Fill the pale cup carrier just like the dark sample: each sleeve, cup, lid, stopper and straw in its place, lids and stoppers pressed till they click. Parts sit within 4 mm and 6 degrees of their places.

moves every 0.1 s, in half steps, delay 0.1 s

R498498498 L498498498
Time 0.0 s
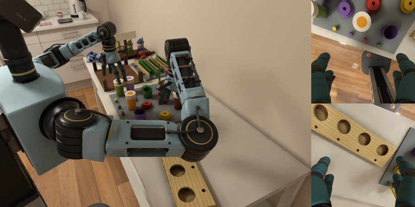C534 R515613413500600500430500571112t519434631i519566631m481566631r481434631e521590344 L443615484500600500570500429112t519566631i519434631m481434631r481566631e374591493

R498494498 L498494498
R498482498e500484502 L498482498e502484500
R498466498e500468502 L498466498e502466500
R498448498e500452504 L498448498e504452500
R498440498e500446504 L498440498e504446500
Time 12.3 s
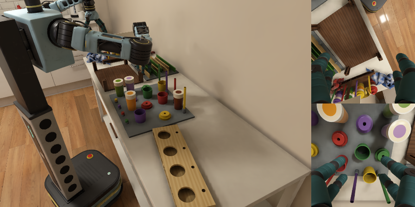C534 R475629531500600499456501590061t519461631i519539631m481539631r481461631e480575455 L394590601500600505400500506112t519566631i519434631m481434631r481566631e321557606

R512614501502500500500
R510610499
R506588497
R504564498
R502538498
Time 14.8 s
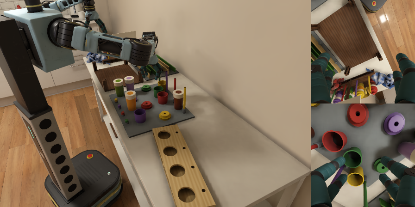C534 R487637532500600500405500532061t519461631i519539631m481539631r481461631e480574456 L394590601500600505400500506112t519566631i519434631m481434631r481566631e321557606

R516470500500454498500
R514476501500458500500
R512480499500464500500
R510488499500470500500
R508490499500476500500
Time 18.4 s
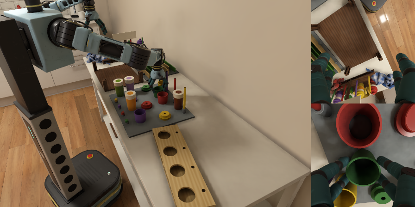C534 R495662532500600500404500472047t519469631i519532631m481533631r481468631e477582461 L394590601500600505400500506112t519566631i519434631m481434631r481566631e321557606

R498498498t500511497i500482496m500482496r500518496
R498484498t500516496i500476493m500475493r500525493
R500470498
R500458500
R498458500
R498470498
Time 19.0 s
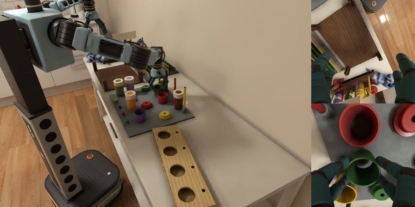C534 R495658532501600500404501472042t519471630i519529631m481531631r481469631e478581460 L394590601500600505400500506112t519566631i519434631m481434631r481566631e321557606

R498482498m500477494
hold
hold
hold
R498474500
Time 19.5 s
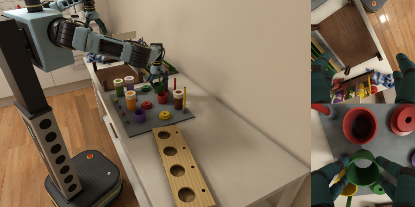C534 R495654532500600500404500472042t519471630i519529631m481531631r481469631e478579459 L394590601500600505400500506112t519566631i519434631m481434631r481566631e321557606

R498448500
R498412498e511466491
R498390496e513458491
R499388490498502500500e511458487
R500404480498506502500e508464483
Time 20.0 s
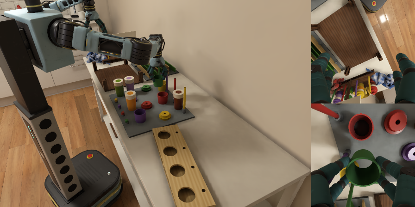C534 R495637532501600501404501472042t519471630i519529631m481531631r481469631e480573457 L394590601500600505400500506112t519566631i519434631m481434631r481566631e321557606

R504434455498514502500
R509464427500524502500
R514488394500534500500
R515502372500542500500
R516508360498546500500
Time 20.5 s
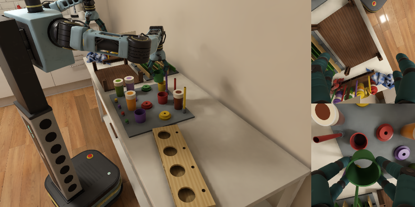C534 R497629519501600501401501487042t519471630i519529631m481531631r481469631e480569446 L394590601500600505400500506112t519566631i519434631m481434631r481566631e321557606

R516510356498546502500
R516512354498546502500
R516512354498548502500
R516512356498548500500
R516510356500546500500
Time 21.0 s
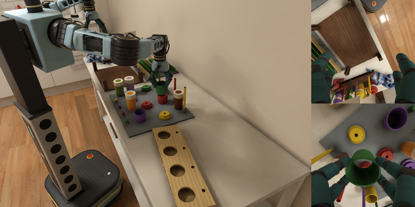C534 R501632486500600500403500524042t519471630i519529631m481531631r481469631e469559418 L394590601500600505400500506112t519566631i519434631m481434631r481566631e321557606

R516510356500546500500
R518510356500546500500
R518510356498548500500e443460451
R516510356498546500500e443466457
R516510358498546500500e448474463
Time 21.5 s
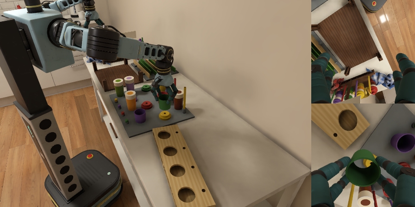C534 R505635456500600500417500555042t519471630i519529631m481531631r481469631e456549405 L394590601500600505400500506112t519566631i519434631m481434631r481566631e321557606

R516510356500546500500
R516510358500546500500
R514512358500546500500
R514514362498544500500
R513518372498542500500
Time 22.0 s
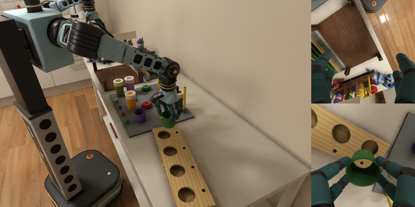C534 R509638426500600501440499580042t519471630i519529631m481531631r481469631e447544400 L394590600500600505400500506112t519566631i519434631m481434631r481566631e321557606

R512536394498534500500
R508552421498526498500
R505558449498516498500
R501550470498510498500
R499532488
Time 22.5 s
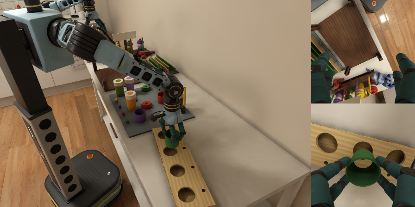C534 R511648409500600501455499589042t519471630i519529631m481531631r481469631e449547401 L394590600500600505400500506112t519566631i519434631m481434631r481566631e321557606

hold
hold
hold
hold
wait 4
R488514503
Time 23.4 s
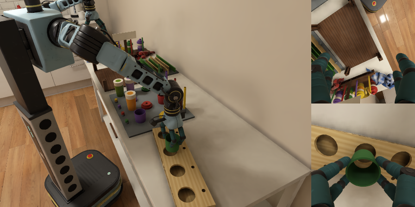C534 R511650409500600500456500590042t519471630i519529631m481531631r481469631e450548401 L394590600500600505400500506112t519566631i519434631m481434631r481566631e321557606

R482530504t499513498i501478494m501477494r501524493
R482546504
R488554501
R494550501
R496538498
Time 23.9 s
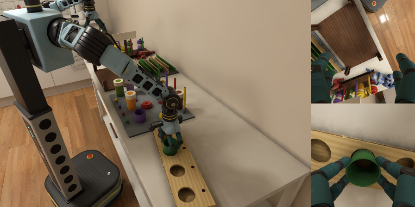C534 R509659409500600500456500590042t519471631i519529631m481531631r481469631e454551403 L394590600500600505400500506112t519566631i519434631m481434631r481566631e321557606

R498520500
R498508500
hold
hold
hold
Rt500510498i501483496m501482496r501518495
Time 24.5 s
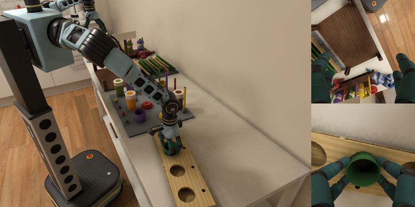C534 R509662410500600500456500590043t519470631i519530631m481531631r481469631e455552404 L394590601500600505400500506112t519566631i519434631m481434631r481566631e321557606

Rt500503499i500494499m500494499r500506499
Rt500499500i500501500m500501500r500499500
Rt500497500i500503500m500503500r500497500
Rt500496500i500504500m500504500r500496500
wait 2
Rt500498500i500502500
R496494500t500496500i500504500m500503500r500497500
R496476500
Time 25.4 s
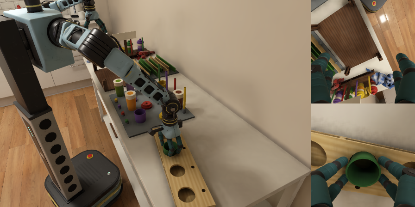C534 R509662409500600500456500590053t519465631i519534631m481535631r481465631e455552404 L394590600500600505400500506112t519566631i519434631m481434631r481566631e321557606

R496454502
R491434511
R482426522i500502500m500501500r500499500
R467438548e462468482
R451458573i500501500e466474485
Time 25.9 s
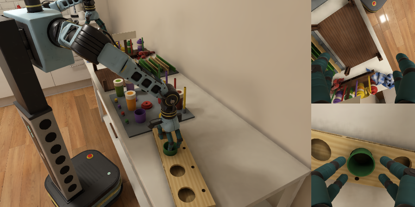C534 R507651412500600500456500590060t519462631i519538631m481538631r481462631e448546400 L394590600500600505400500506112t519566631i519434631m481434631r481566631e321557606

R437478597
R429490612
R425496618
R422498622
R422500620
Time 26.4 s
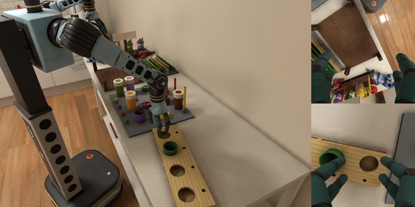C534 R494647433501600499456501590060t519462631i519538631m481538631r481462631e446542400 L394590601500600505400500506112t519566631i519434631m481434631r481566631e321557606

R420500621
R422502620
R423508618e544538522
R429514612
R436522599
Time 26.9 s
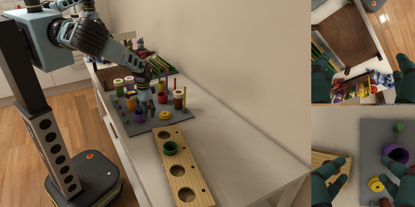C534 R478648458500600499456501590060t519462631i519538631m481538631r481462631e454547404 L394590601500600505400500506112t519566631i519434631m481434631r481566631e321557606

R451528573
R467530548
R482522524
hold
hold
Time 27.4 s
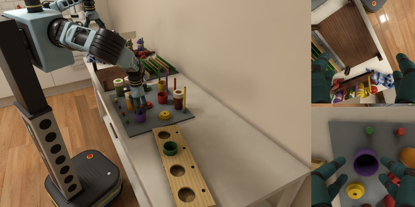C534 R471654471500600500456500590060t519462631i519538631m481538631r481462631e461554410 L394590601500600505400500506112t519566631i519434631m481434631r481566631e321557606

hold
hold
R502516504
R505532510t500505500i500495500m500495500r500505500
R505542510
R503540506t500505500i500495500m500495500r500505500
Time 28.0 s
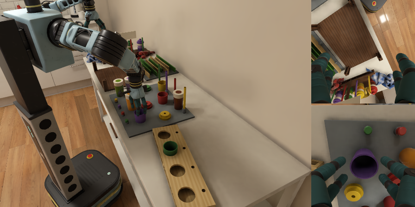C534 R471657472500600500456500590056t519464631i519537631m481536631r481464631e464556412 L394590601500600505400500506112t519566631i519434631m481434631r481566631e321557606

R500528500t500505500i500495500m500495500r500505500
Rt500505500i500495500m500495500r500505500
Rt500501500i500495500m500499500r500505500
Rt500499500i500499500m500501500r500499500
Rt500505500i500492499m500491499r500508499
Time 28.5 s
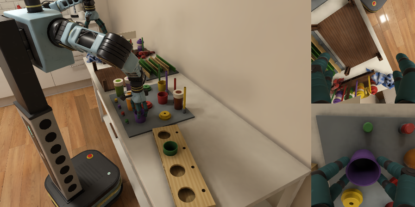C534 R472662472500600500456500590047t519469631i519531631m481533631r481469631e465558413 L394590601500600505400500506112t519566631i519434631m481434631r481566631e321557606

R498498500t500512498i500483496m500481496r500517496
R498486498t500516496i500476493m500475493r500525493
R498470498
R498458500
R498458500
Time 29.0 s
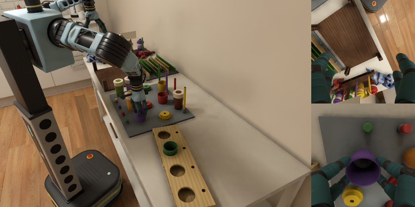C534 R472658472500600500456500590042t519471630i519530631m481530631r481470631e464556412 L394590601500600505400500506112t519566631i519434631m481434631r481566631e321557606

R496470500
hold
hold
hold
hold
R509484485
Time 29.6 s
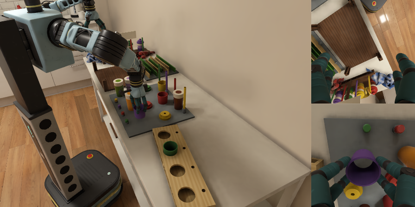C534 R471654472500600500456500590042t519471630i519530631m481530631r481470631e463555411 L394590601500600505400500506112t519566631i519434631m481434631r481566631e321557606

R523470470
R541448450
R554434434e443454457
R562430421e435458456
R568436415
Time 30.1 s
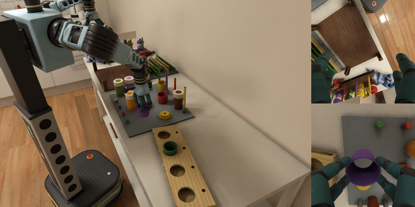C534 R480644462500600500456500590042t519471630i519530631m481530631r481470631e453547404 L394590601500600505400500506112t519566631i519434631m481434631r481566631e321557606

R575456406
R579476404
R577494404
R572508412
R557530428
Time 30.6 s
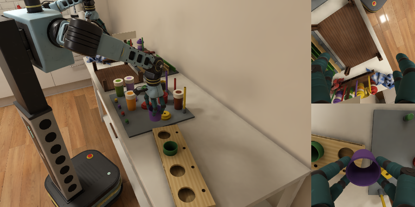C534 R496639443499600501456499590042t519471630i519530631m481530631r481470631e447543400 L394590601500600505400500506112t519566631i519434631m481434631r481566631e321557606

R543548445
R525556465
R514550479
R503532490
hold
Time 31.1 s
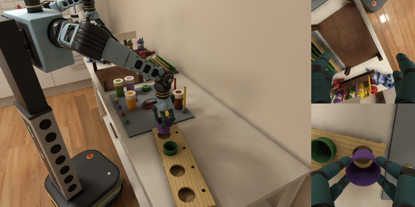C534 R503649435499600500456500590042t519471630i519530631m481530631r481470631e452546403 L394590601500600505400500506112t519566631i519434631m481434631r481566631e321557606

hold
hold
R498498500
hold
R498508502
R498524502
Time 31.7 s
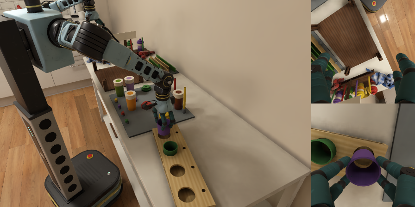C534 R503650435500600500456500590042t519471630i519530631m481530631r481470631e452547403 L394590601500600505400500506112t519566631i519434631m481434631r481566631e321557606

R498540502
R498552502
R498550500
R498542498
R498528498
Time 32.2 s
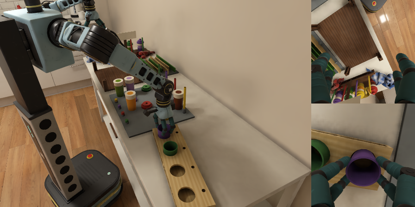C534 R503660435500600500456500590042t519471630i519530631m481530631r481470631e457550406 L394590601500600505400500506112t519566631i519434631m481434631r481566631e321557606

hold
R496504500
hold
hold
hold
Rt499510498i501483496m501482496r501517496
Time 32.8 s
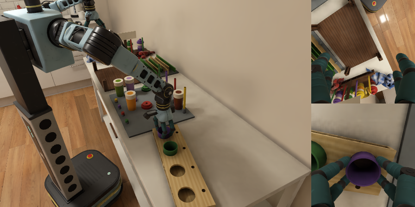C534 R503662435500600500456500590043t519471630i519530631m481531631r481470631e458551406 L394590601500600505400500506112t519566631i519434631m481434631r481566631e321557606

Rt500503499i500494499m500494499r500506499
Rt500499500i500501500m500501500r500499500
Rt500497500i500503500m500503500r500497500
Rt500496500i500504500m500504500r500496500
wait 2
Ri500502500
R498494500t500496500i500504500m500503500r500496500
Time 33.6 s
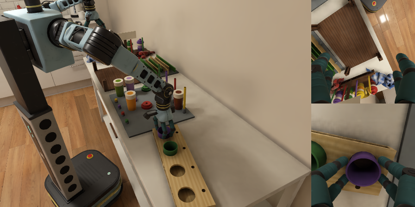C534 R503662435500600500456500590052t519466630i519534631m481535631r481466631e458551406 L394590600500600505400500506112t519566631i519434631m481434631r481566631e321557606

R498476500t499496501
R498452502e476486482
R497430514500496500500
R497420532500490500500t500499500i500502500m500501500
R497424567500480500500r500499500
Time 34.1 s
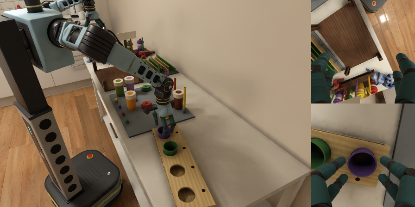C534 R503654436500600500455500589059t518462631i519537631m481537631r481462631e455549404 L394590600500600505400500506112t519566631i519434631m481434631r481566631e321557606

R496436599500470502500i500501500
R496446623500464500500
R495452635500460500500
R496454637500458500500
R496454637502458500500
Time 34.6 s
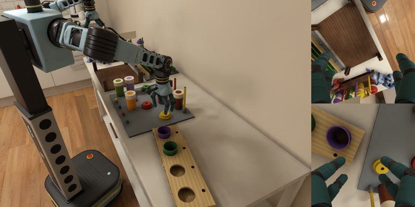C534 R503640461500600499434501575061t519461631i519538631m481538631r481462631e459551408 L394590601500600505400500506112t519566631i519434631m481434631r481566631e321557606

R496454637502458500500
R496454637502458500500
R496454639500458500500
R496454639500458500500
R496456639500460500500
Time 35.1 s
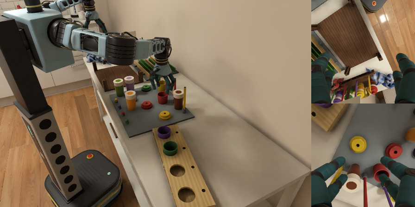C534 R502631490500600500414500551061t519461631i519538631m481538631r481462631e471561422 L394590601500600505400500506112t519566631i519434631m481434631r481566631e321557606

R496458639502460500500e549530606
R494466639502458500500
R494476641502456498500
R494486643502456498500
R494492643502456498500
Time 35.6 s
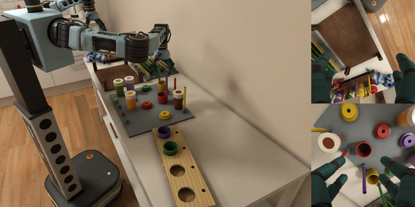C534 R502625520499600500402499522061t519461631i519538631m481538631r481462631e480567447 L394590601500600505400500506112t519566631i519434631m481434631r481566631e321557606

R494496643502458498500
R494502637502458498500
R496516617502464498500
R495538591502472498500
R498570557502482498500
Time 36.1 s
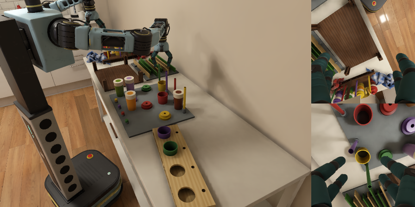C534 R501626546499600499400499496061t519461631i519538631m481538631r481462631e480569470 L394590601500600505400500506112t519566631i519434631m481434631r481566631e321557606

R499598528
R499616508e481542528
R500618500e480542520
R502600496e484534518
R500574496
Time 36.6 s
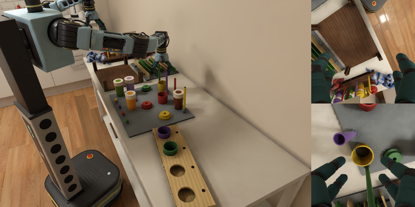C534 R501648552499600500401499490061t519461631i519538631m481538631r481462631e475577481 L394590601500600505400500506112t519566631i519434631m481434631r481566631e321557606

R499542494
R499520494
hold
hold
hold
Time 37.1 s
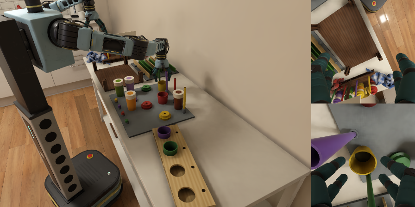C534 R501654551500600500401500490061t519461631i519538631m481538631r481462631e474579482 L394590601500600505400500506112t519566631i519434631m481434631r481566631e321557606

hold
hold
hold
R498498496
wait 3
R500506498500504500500
R500514498500510500500
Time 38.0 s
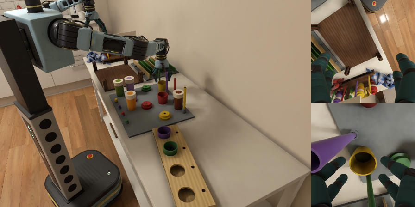C534 R501654551500600500400500490061t519461631i519538631m481538631r481462631e474579482 L394590601500600505400500506112t519566631i519434631m481434631r481566631e321557606

R500526498500512500500
R498534498500512500500t500505500i500495500m500495500r500505500
R498536498500508500500
R498532498t500505500i500495500m500495500r500505500
Rt500505500i500495500m500495500r500505500
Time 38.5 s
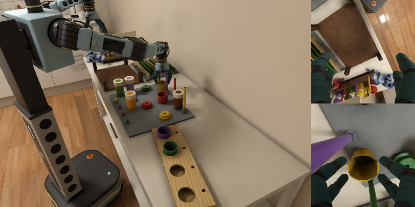C534 R501660551499600500400499497053t519466631i519535631m481534631r481465631e472582484 L394590601500600505400500506112t519566631i519434631m481434631r481566631e321557606

R498508496t500505500i500495500m500495500r500505500
R498502496t500505500i500495500m500495500r500505500
Rt500501500i500499500m500501500r500500501
Rt500505499i500492499m500491499r500509499
R498498498t500511497i500483496m500482496r500518496
R498486498t500516495i500476493m500475493r500525492
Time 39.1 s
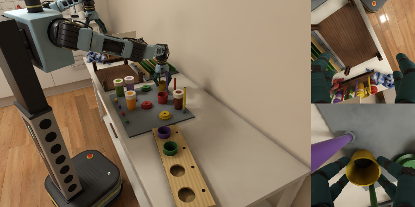C534 R501662551500600500400500498045t519470631i519530631m481531631r481469631e472583484 L394590601500600505400500506112t519566631i519434631m481434631r481566631e321557606

R498470498t500515496r500524493
R500458498
R500456498
R500468498
R498482498
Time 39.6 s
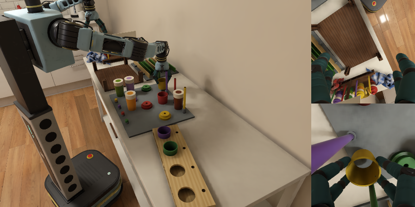C534 R501656551500600500400500498042t519472630i519530631m481530631r481470631e473581482 L394590601500600505400500506112t519566631i519434631m481434631r481566631e321557606

hold
hold
hold
R498476498
R498448498
R500412498
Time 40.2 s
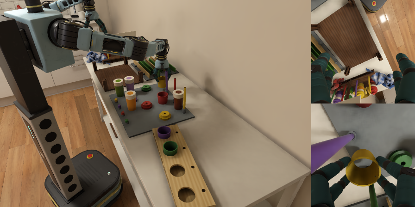C534 R501654551500600500400500498042t519472630i519530631m481530631r481470631e474580481 L394590601500600505400500506112t519566631i519434631m481434631r481566631e321557606

R498388498
R498372496e517450486
R498368496e515444492
R499382488500502500500
R500404476498506500500
